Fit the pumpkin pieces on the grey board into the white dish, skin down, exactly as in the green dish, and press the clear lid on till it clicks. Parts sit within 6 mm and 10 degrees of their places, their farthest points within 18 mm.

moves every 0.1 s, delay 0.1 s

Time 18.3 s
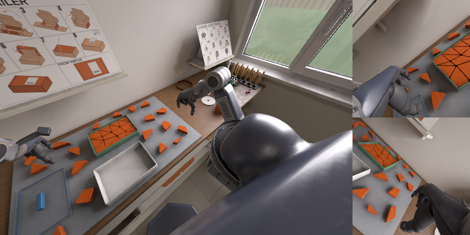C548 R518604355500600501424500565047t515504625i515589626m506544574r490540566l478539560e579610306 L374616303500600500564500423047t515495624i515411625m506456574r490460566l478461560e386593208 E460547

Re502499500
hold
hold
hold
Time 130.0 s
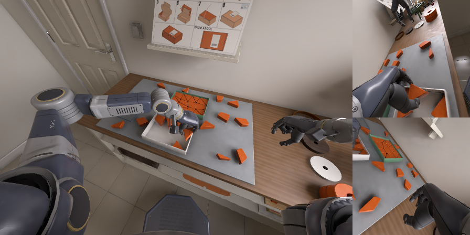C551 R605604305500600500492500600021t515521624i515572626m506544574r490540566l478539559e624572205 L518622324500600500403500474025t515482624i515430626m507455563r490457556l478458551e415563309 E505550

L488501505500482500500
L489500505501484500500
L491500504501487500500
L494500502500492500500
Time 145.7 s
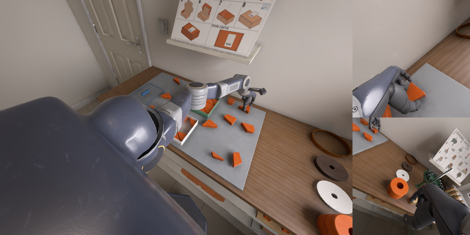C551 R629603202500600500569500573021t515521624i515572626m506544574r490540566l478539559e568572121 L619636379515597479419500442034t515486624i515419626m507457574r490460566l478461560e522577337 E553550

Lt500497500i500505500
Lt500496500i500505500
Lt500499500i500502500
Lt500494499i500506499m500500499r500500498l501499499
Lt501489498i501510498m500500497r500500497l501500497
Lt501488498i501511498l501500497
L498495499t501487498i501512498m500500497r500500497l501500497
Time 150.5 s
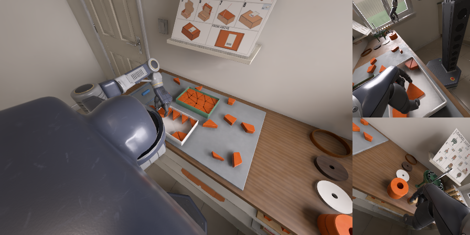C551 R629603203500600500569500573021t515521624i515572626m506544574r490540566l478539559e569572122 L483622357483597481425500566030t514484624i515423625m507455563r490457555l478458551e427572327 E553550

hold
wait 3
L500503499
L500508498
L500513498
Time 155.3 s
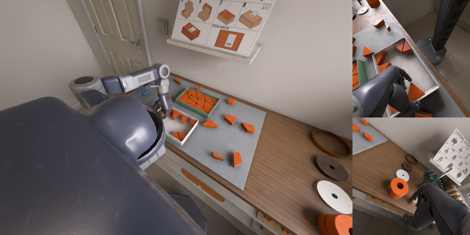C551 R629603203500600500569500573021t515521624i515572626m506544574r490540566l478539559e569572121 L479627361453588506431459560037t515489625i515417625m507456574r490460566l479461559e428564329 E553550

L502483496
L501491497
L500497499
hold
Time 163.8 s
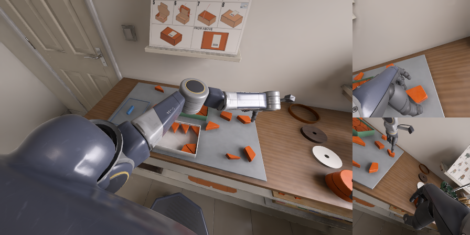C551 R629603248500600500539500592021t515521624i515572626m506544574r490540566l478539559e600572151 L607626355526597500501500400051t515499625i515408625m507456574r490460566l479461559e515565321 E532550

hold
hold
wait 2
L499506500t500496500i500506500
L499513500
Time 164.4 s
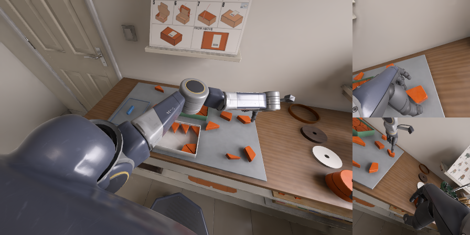C551 R629603248500600500539500592021t515521624i515572626m506544574r490540566l478539559e600572151 L607626355526597500501500400051t515499625i515409625m507456574r490460566l479461559e515565320 E532550

L499517499t500496500i500506500
L498518499t500496500i500506500
L498515499t500496500i500506500
L498508500i500505500
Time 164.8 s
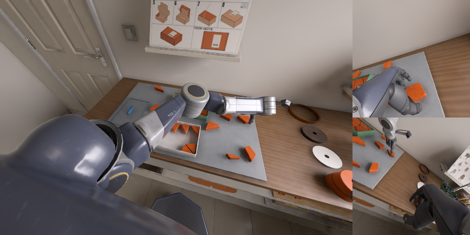C551 R629603248500600500539500592021t515521624i515572626m506544574r490540566l478539559e600572151 L607633355526597500501500400043t515494625i515416625m507456574r490460566l479461559e516569319 E532550

L499503500t500497500i500505500
Lt500497500i500505500
Lt500496500i500505500
Lt500496500i500505500
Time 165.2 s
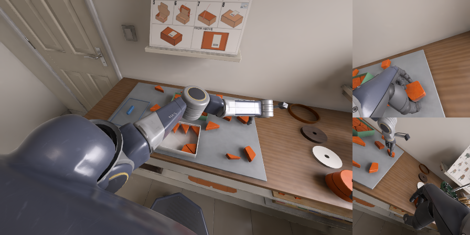C551 R629603248500600500539500592021t515521624i515572626m506544574r490540566l478539559e600572151 L607636355526597500501500400036t515490625i515423625m507456574r490460566l479461559e516570319 E532550

Lt500496500i500505500
L498499499t500496500i500505500
Lt500499500i500501500
Lt501495499i501504499m500500499r500500499
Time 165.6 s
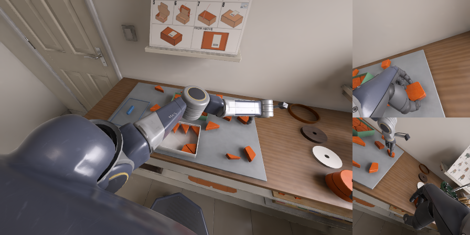C551 R629603248500600500539500592021t515521624i515572626m506544574r490540566l478539559e600572151 L607636355526597500501500400030t515487625i515427625m507456574r490460566l479461559e516570319 E532550

Lt501491499i501509498m500500497r500500497l500500498
Lt501488499i501511498l501500497
Lm500500497r500500497
L498498500t500488499i501512498m500500497r500500497l501499497
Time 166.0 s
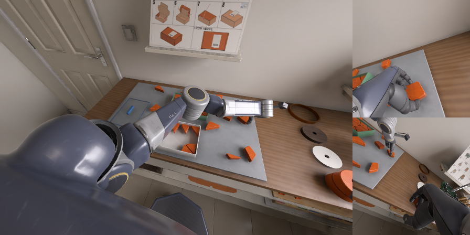C551 R629603248500600500539500592021t515521624i515572626m506544574r490540566l478539559e600572151 L607636355526597500501500400029t515485624i515428625m507456571r491460563l479461557e516570319 E532550

L498494500m500500497
L498487500m500500497r500500497l500500498
L499478499m500500497r500500497l500500498e498486502
L499471499
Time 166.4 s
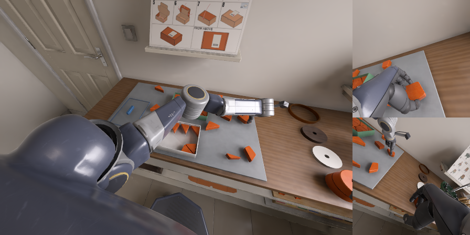C551 R629603248500600500539500592021t515521624i515572626m506544574r490540566l478539559e600572151 L607632355526597500501500400028t515485625i515428625m507456568r491460560l479461555e516567320 E532550

L498472499m500500497r499499498l500499498
L498478499
L498488500
Lm500499498r500499499l500499499
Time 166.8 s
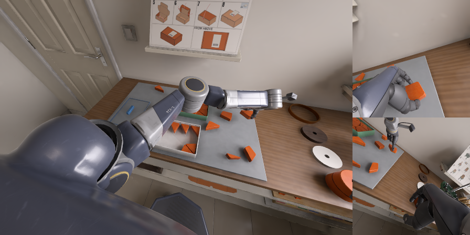C551 R629603248500600500539500592021t515521624i515572626m506544574r490540566l478539559e600572151 L607622355526597500501500400028t515485625i515428625m507456565r490460558l479460552e515563321 E532550

hold
hold
Lr500499499l500499499
hold
hold
Lr499498499
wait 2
L492498498500503500500
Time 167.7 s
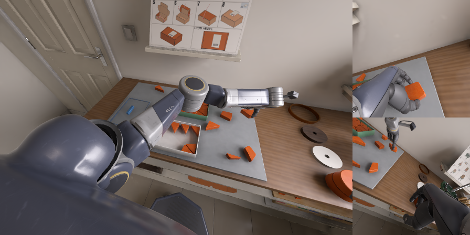C551 R629603248500600500539500592021t515521624i515572626m506544574r490540566l478539559e600572151 L607621355526597500501500400029t515485625i515428625m507455563r489457556l478458551e515562321 E532550

L484498496500507500500
L473498493500511499500
L465498490500515499500e456492527
L460498489500518500500e449491526
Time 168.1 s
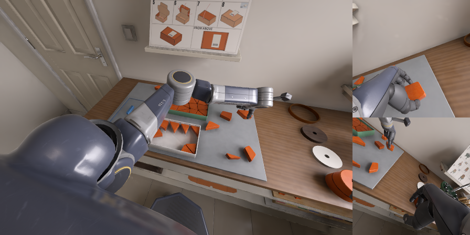C551 R629603248500600500539500592021t515521624i515572626m506544574r490540566l478539559e600572151 L597621353526596497485501401029t515485625i515428625m507455563r489457556l478458551e500560331 E532550

L458499487499519500500e449492521
L458499487499519500500e447496517
L457500487500519501500e449498512
L458498487500519500500e448497508
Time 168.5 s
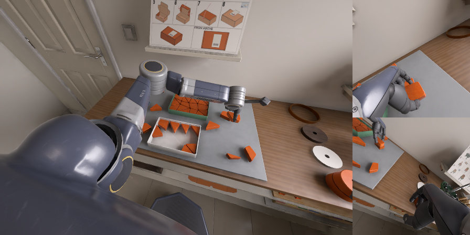C551 R629603248500600500539500592021t515521624i515572626m506544574r490540566l478539559e600572151 L581621348524597490461500408029t515485625i515428625m507455563r489457556l478458551e483558338 E532550

L458500487499519500500e448498504
L458499488499519500500e450496499
L458501488500519500500e451497496
L459499488500519500500e452495493
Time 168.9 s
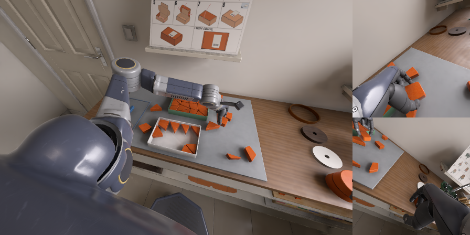C551 R629602248500600500539500592021t515521624i515572626m506544574r490540566l478539559e601571151 L560621342520597483434501425029t515485625i515428625m507455563r489457556l478458551e455555340 E532550

L459498487499519500500e456493490
L458501487499519501500
L458500488500519500500
L459499488500519500500
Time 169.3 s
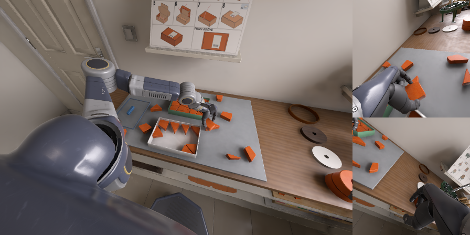C551 R629604248500600500539500592021t515521624i515572626m506544574r490540566l478539559e601572151 L545622337515597479417500444029t515485625i515428625m507455563r489457556l478458551e440555336 E532550

L459499487500520500500
L459500487500520501500
L459500487500520500500
L459500487500520500500
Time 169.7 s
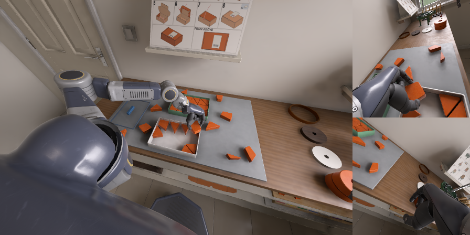C551 R629604248500600500539500592021t515521624i515572626m506544574r490540566l478539559e601572151 L524621331508597475404501473029t515485625i515428625m507455563r489457556l478458551e419562325 E532550

L459500486500520501500
L459500486500520501500e478510478
L459500487499519501500
L459500487499519501500
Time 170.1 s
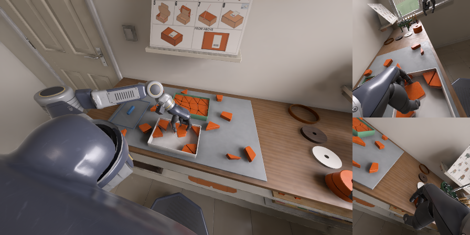C551 R629603249500600500539500592021t515521624i515572626m506544574r490540566l478539559e601572151 L506621326500597474400501502029t515485625i515428625m507455563r489457556l478458551e408568314 E532550

L459500487500520501500
L460501487500519501500e488502483
L463502488500517501500e490499485
L471502491500513501500e493499489
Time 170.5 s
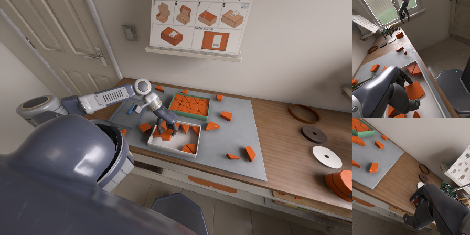C551 R629603249500600500539500592021t515521624i515572626m506544574r490540566l478539559e601572151 L489621321493597476404501529029t515485625i515428625m507455563r489457556l478458551e402569306 E532550

L481502494500509501500e498501495
L491501497499505501500e499500499
Le500500501
hold
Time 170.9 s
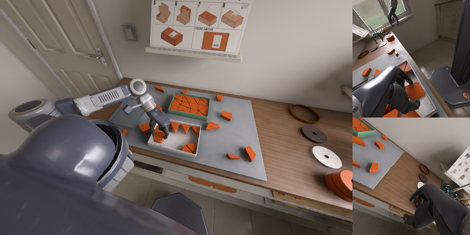C551 R629603249500600500539500592021t515521624i515572626m506544574r490540566l478539559e601572151 L484622320491597476407500537029t515485625i515428625m507455563r489457556l478458551e401570304 E532550

hold
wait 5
L500500499
Lt502488499
hold
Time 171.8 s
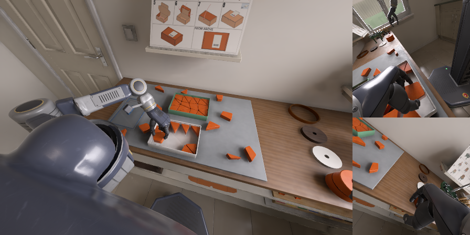C551 R629603249500600500539500592021t515521624i515572626m506544574r490540566l478539559e601572151 L484622320490596476407500537029t515485625i515428625m507455563r489457556l478458551e401570304 E532550

L500499500
hold
L500500499
L500504499
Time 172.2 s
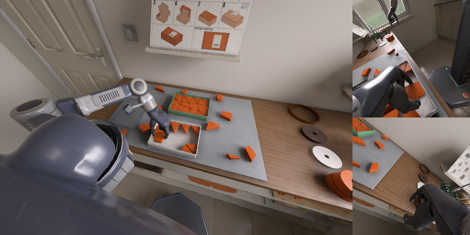C551 R629603249500600500539500592021t515521624i515572626m506544574r490540566l478539559e601572151 L485622320490596476407500537029t516485625i515428625m507455563r489457556l478458551e401570305 E532550

L500508499
L500512500
L500515500t500488498e501504501
L500515499
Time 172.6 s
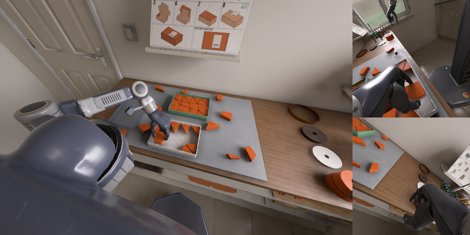C551 R629603249500600500539500592021t515521624i515572626m506544574r490540566l478539559e601572151 L485627320490596475407500537029t516485625i515428625m507455563r489457556l478458551e402572305 E532550

L500513499501500500500
L500512499
L499511499
L499509499
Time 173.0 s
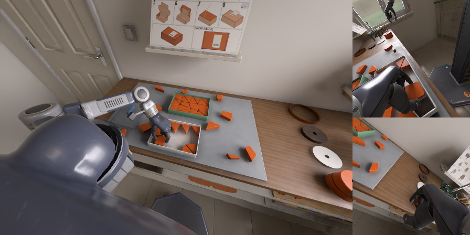C551 R629603249500600500539500592021t515521624i515572626m506544574r490540566l478539559e601572151 L485633320490597476407500537029t515485624i515428625m507455563r489457556l478458551e402575304 E532550

L499506499
hold
hold
Lt500491499i501509498
Lt500497500i500503500
